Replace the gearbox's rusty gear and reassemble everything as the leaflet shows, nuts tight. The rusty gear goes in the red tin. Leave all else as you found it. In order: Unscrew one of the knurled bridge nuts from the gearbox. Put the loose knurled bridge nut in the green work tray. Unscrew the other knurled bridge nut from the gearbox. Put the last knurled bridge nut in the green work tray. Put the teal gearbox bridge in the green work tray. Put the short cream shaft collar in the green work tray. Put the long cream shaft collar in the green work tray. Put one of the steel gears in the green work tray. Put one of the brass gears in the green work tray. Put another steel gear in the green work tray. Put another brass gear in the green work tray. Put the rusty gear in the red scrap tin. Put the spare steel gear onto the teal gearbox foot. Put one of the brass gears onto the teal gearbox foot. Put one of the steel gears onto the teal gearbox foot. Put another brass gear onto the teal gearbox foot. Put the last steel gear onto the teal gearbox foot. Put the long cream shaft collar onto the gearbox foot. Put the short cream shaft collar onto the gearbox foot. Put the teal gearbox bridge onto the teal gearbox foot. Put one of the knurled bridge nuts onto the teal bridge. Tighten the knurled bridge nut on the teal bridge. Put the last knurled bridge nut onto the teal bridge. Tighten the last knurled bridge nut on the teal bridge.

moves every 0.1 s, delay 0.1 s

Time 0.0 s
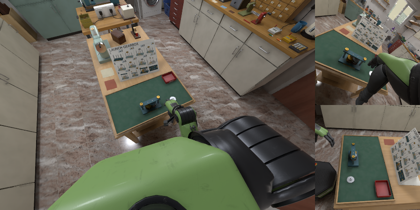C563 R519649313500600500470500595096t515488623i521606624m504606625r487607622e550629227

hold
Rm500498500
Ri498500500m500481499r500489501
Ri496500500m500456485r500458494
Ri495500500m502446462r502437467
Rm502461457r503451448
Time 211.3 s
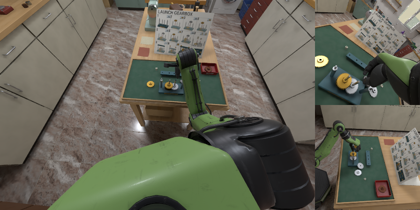C563 R533622365507600495511505599020t515531626i525566627m507566627r490540565e553621294

R530513532492498491500
R521525523491494492500
R509537512491489493500
R501540504490486494500
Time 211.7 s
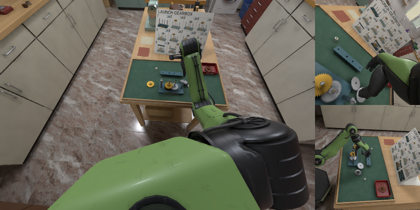C563 R544627377520597483509516598067t515506624i523588626m506588626r490541566e555614303

R499535500489485494500
R499523500492488496500
R498511500496494498500
hold
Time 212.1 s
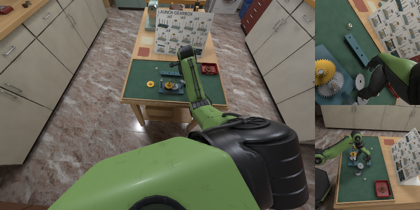C563 R545641378531591474491530595068t515505624i523588626m506588626r490541566e553615303

hold
R500499500
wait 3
Ri500501500m500499499
Rt499496501i498505501m499488496
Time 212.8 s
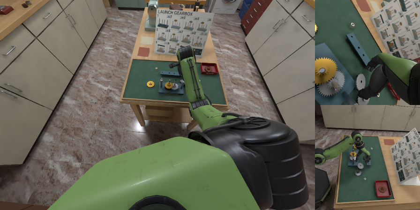C563 R545642378532591474490531595068t515505624i523588626m506588626r490541566e552615303

Rt499490501i495512500m499469482
Rt500486499i493514498m500463464
Rt501488498i494511498m501471460
Rm501488473
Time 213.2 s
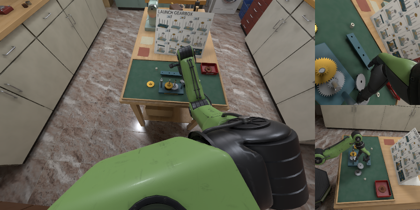C563 R545642378532591474490530595068t515493624i517602625m505550596r490541566e552615303

hold
Rm500499494
Rm500500496
R500502500t500508501i500492501
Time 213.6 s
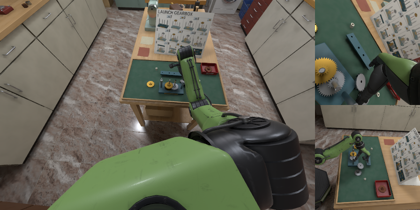C563 R545642378532591474490530595071t515488623i515605624m506543576r490541566e552615303

R501504499t500511501i500488501
R502505498t500514501i500489501
R502505498t500505500i500493499
R502506499500501500500t500505500i500499499
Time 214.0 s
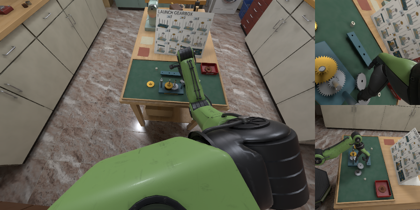C563 R545644378532591474490531595051t516501625i515591626m506544575r490541566e553616302

R502506499i500502500
R502506498t500508500i500496500m500500498r500500499
R502506498501500500500t499500500i499500500m500500499r500499500
R502505498t500505500i500494500r500500499
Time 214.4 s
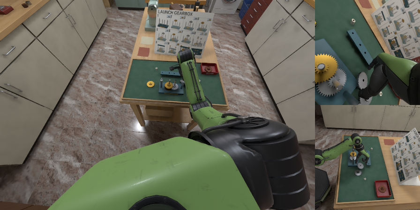C563 R546646377532591474491531595044t515507624i515588626m506544574r490540566e553616301

R502505499t500498500i500501500m500500501r500500501
R502504499500501500500
hold
R500501500500500500500
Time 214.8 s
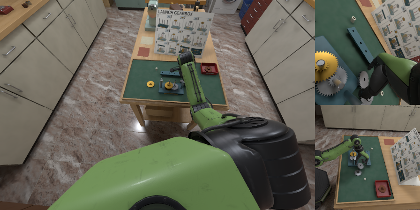C563 R547648377532591474492530595046t515505624i515589626m506544574r490540566e554617300

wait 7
R499499499
hold
hold
hold
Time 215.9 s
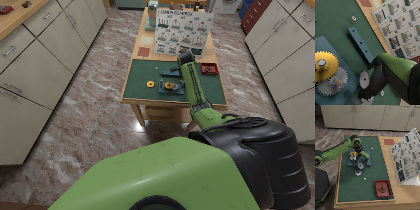C563 R547648377532591474492530595046t515505624i515589626m506544574r490540567e554617300

R501504499
R503507499
R504508498500501500500
R503507498t500504500i500497500
hold
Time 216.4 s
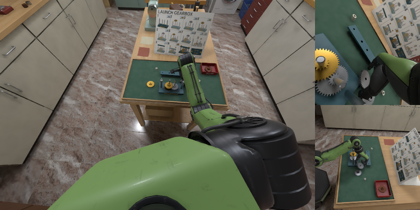C563 R548650376532591474493530595046t515505624i515589626m506544574r490540567e555618299

R501503499t499504500i500496500
Rt500504500i501496500
R501502499t500504500i501496500
Ri501495500
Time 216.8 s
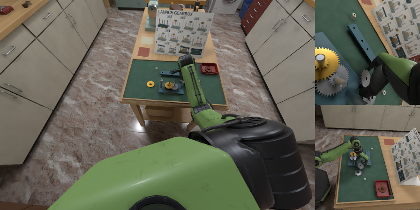C563 R548651376532591475493529595040t515510624i514586625m506544574r490540567e555618298

Rt500503500i500495500
Rt500503500i500495500
Rt500503500i500499500
Rt500503500
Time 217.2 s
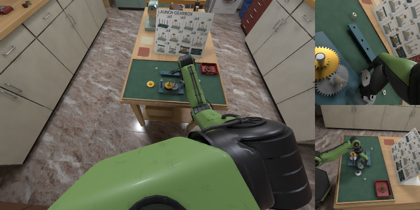C563 R548651376532591474493529595035t515513624i515582625m506544574r490540567e555618298

R500501500500500500500t500502500i501496500r500500499
R500501500t500506499i501491499m500500498r500500498
Rt501511499i502486499m500500497r500500497
Rt501512499i501487499m500500497r500500497
Rt501513499i501486499m500500497r500500497
R500499499t501513498m500500497r500500497
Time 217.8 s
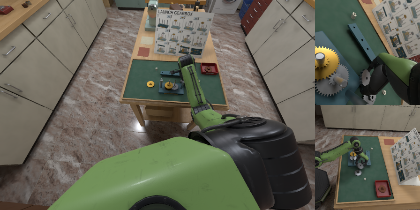C563 R548651376532591474493529595032t515515624i515580625m506544571r490540563e555618298

R500497500m500500497r500500497
R500493502500501500500m500500497r500500497
R500488503
R500485503500503500500m501500497r500501497
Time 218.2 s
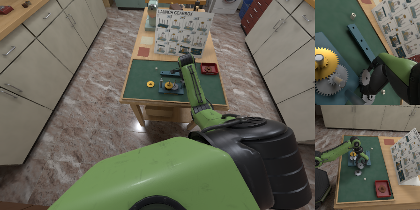C563 R548650376532591474494530595032t516515624i515580625m506544567r490540559e555618298

R502483504501512503500
R503483505502522506500m500500497
R506485507503530508500m500501498r500501499
R508489508504535508500
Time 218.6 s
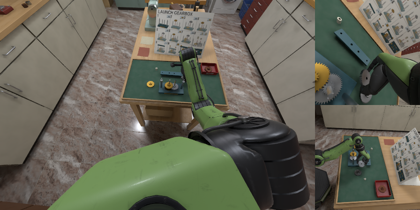C563 R548643378520593470513528595032t516515624i515580625m507544564r490541557e555615302

R510492510506538509500
R511496511509539509500
R512498511511539509500
R511499510513537508500
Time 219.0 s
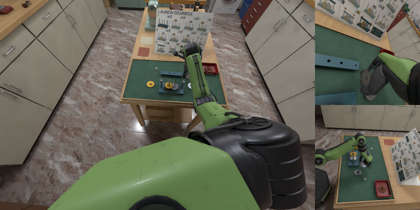C563 R551641383492597476559524577032t516515624i515580625m507545563r490542556e557611306

R511499510515532507500
R510500509517526507500
R509500508520519506500
R509500508521514505500
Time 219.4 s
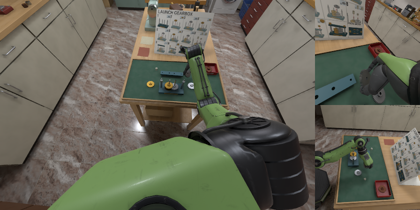C563 R555641388475597506584519550032t516515624i515580625m507545563r490542556e561612304

R509500509522509505500
R508501510522505505500
R508503509523501505500
R507506508523498506500
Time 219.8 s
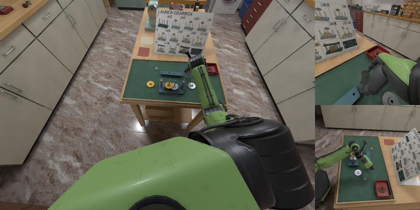C563 R558641394470587538589511545032t515515624i515580625m507545563r490542556e568616295

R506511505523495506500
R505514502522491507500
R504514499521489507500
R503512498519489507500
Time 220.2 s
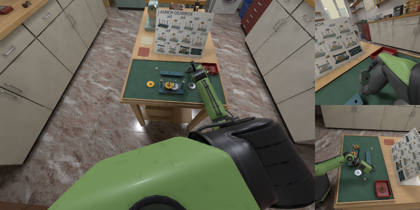C563 R560645396458568560583503555032t515515624i515580625m507545563r490542556e577618283

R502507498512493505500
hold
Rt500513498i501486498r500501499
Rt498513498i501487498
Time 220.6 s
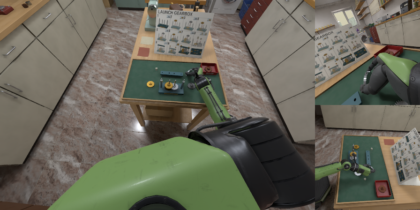C563 R560647396448556565578500562021t516522623i516571625m507545563r490542556e582618278

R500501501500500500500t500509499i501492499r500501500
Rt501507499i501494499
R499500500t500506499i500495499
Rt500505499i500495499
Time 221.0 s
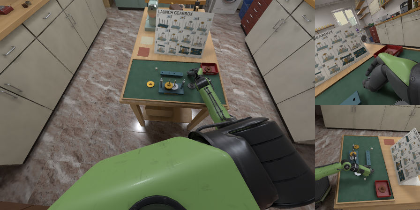C563 R560648396448556565578500562004t516534622i517560623m507545563r490543556e582618277

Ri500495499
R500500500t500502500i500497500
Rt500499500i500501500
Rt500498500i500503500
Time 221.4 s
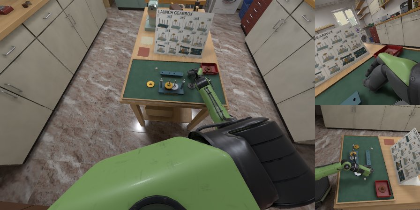C563 R560647396448556565578500562001t516536622i516558623m507545563r490543556e582618277

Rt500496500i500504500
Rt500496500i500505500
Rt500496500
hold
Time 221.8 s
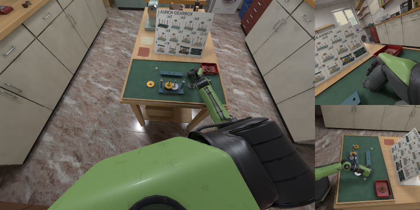C563 R560648396448556565578500562008t516531622i516563623m507545563r490543556e582618277

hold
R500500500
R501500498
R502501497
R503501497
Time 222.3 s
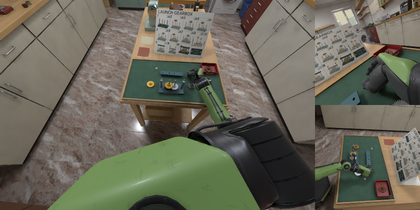C563 R561648396448556565578500562010t516530622i516565623m507545563r490543556e582618277

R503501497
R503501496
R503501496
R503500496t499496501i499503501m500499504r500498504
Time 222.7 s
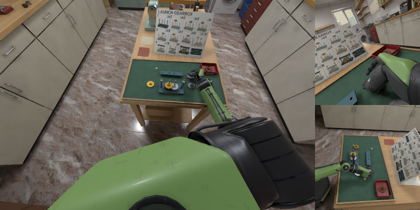C563 R562648394448556565578500562010t516530622i516565623m507545563r490543556e584618276

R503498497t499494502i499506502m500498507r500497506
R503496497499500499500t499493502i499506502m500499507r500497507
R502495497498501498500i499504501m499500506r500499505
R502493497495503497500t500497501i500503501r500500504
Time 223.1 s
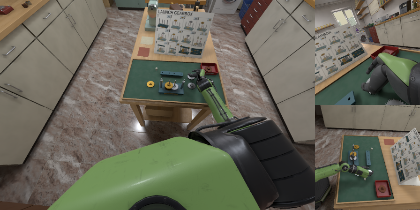C563 R563647393449557564578500562019t515523624i515571625m507543570r490540563e586617275

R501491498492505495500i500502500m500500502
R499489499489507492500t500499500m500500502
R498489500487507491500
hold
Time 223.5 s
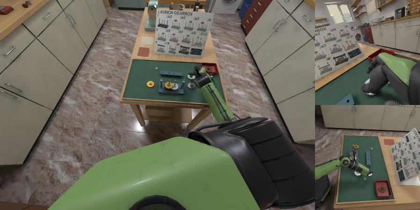C563 R564644392460569560583500556022t515521624i515573625m506543574r490540566e585617277

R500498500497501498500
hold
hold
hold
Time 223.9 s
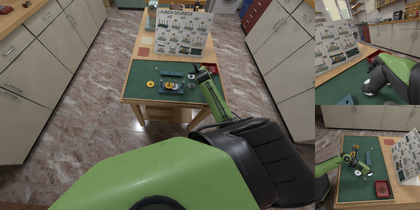C563 R564643392464573558584500554022t515521624i515573625m506543574r490540566e583617280

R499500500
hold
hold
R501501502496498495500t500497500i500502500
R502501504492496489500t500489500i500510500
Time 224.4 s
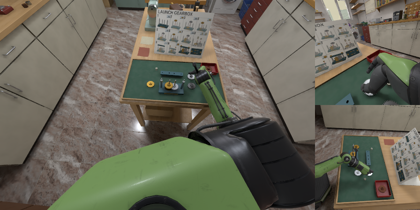C563 R564643392463573558584500554022t515521624i515573625m506543574r490540566e583617280

R502500506488494485500t500488500i500512500
R501500505484492483500
R500498504482490482500
R499497502481488482500
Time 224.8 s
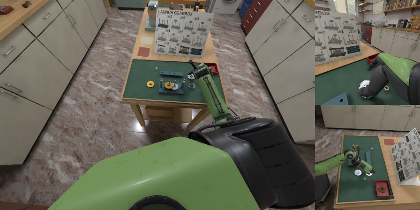C563 R566644393476587542579492561039t515510624i515585625m506543574r490540566e578616287

R497495501480486484500
R496494499481486486500
R495493498483487489500
R496493498486489492500
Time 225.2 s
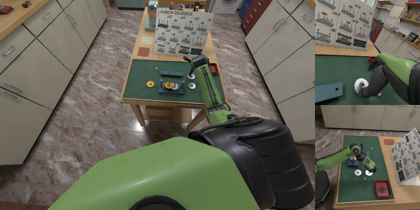C563 R565643392493599513564494577041t515508624i515586625m506543574r490540566e571614297

R497496499492494496500
hold
hold
R500500499500500500500
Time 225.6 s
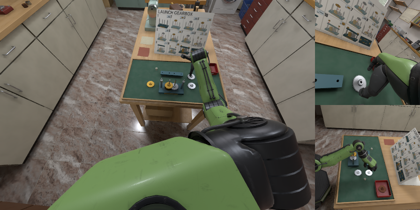C563 R564641391500600500555500583041t515508624i515586625m506543574r490540566e568612301

hold
R500500500t500498501i501503501m500500504
Rt500491501i503510501m499505522
Rt500485500i506515500m499524542
Rt500484498i507515498m500555543
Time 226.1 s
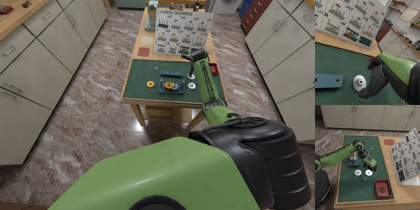C563 R564641391500600500555500583052t515502625i517594626m505545590r490540566e568612301

Rt500489498m501555525
Rm501534506
Rm501514500
hold
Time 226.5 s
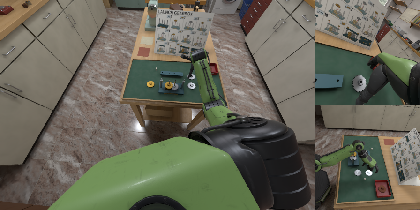C563 R564641391500600500555500583096t515488623i523605624m506602625r490540566e568612301

Rt500504501i500493501m500495500
Rt500511501i500484501m500489499
Rt500514501i500486501m500489500
Rt500513500i500488500m500488500
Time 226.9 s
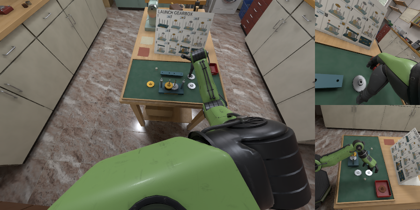C563 R564641391500600500555500583084t515496624i523593625m506596625r490540566e568612301

Rt500512500i500488500m500488500
Rt500512500i500489500m500488500
Rt500512500i500489500m500488500
Rt500511500i500488500m500488500
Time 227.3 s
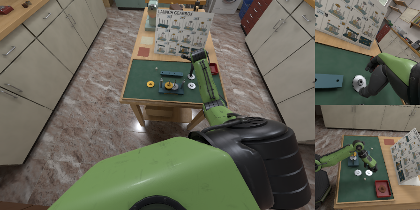C563 R564641391500600500555500583053t515512624i523579626m506582625r490540566e568612301

Rt500510500i500495500m500488500
Rt500509500i500494500m500495500
Rt500503500m500496500
Rt500503500
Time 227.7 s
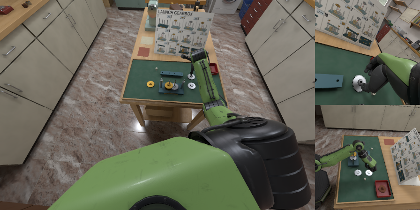C563 R564641391500600500555500583030t515524625i523569626m506570625r490540566e568612301

Rt500503499i500497499m500496499
Rt500502500i501500500m500499500
Ri500501500
Ri500501500
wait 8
R501508499500499500500t500503499m500499499
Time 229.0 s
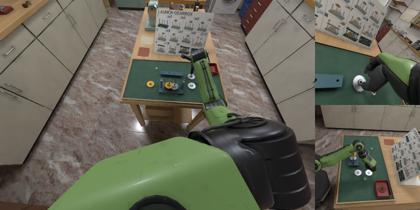C563 R564641391500600500555500583026t515526625i524567625m506567625r490540566e568612301

R501517499t501508499i500497500m500496499r500500499
R501522499500498500500t500503500i500499500m500499500r500500501
R500521500500497500500t500506498i500497499m500497499r500500499
R500517499t500496500i500501500m500501500r500500501
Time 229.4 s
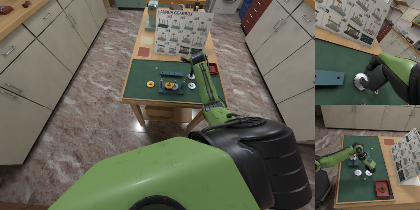C563 R565647391500600500554500584019t515531624i524565625m506565625r490540566e568614299

R500511500500499500500t500501501i500497501m500497501
Ri500497501m500497501
R499501500i500495500m500496500
Rt500505500i500493500m500495500
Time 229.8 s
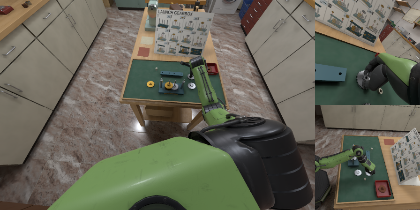C563 R565652391500600500552500585016t515532624i524563626m506562625r490540566e567615298

Rt500505500m500499500
Rt500503499i500498499m500499499
Rt501509497i499496498m500497498r500500498
Rt501514495i498494497m500494497r500500497
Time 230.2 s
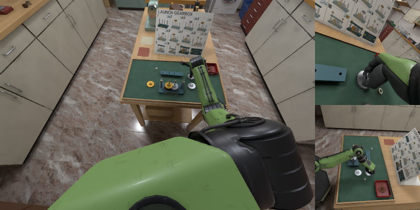C563 R565652391500600500552500585013t515533625i524560626m506561626r490540566e567615298

Rt501515495i498493497m500493497r500500497
Ri499492497m500492497r500500497
Rr500500497
Rr500500497
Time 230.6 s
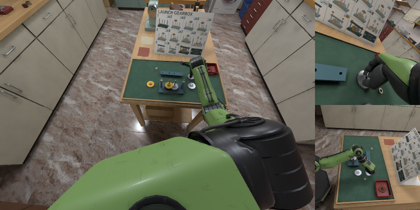C563 R565652391500600500552500585011t515534624i524560625m507560625r490540562e567615298

R500497500
R500492500m499493497r500501497
R500480501501502500500
R500468500501504500500
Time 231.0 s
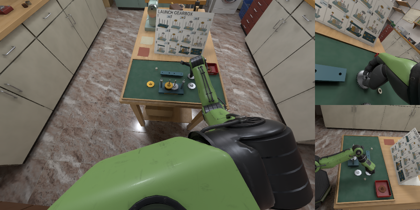C563 R565650391500600500553500585011t515534624i525560625m506560625r490541559e568615298

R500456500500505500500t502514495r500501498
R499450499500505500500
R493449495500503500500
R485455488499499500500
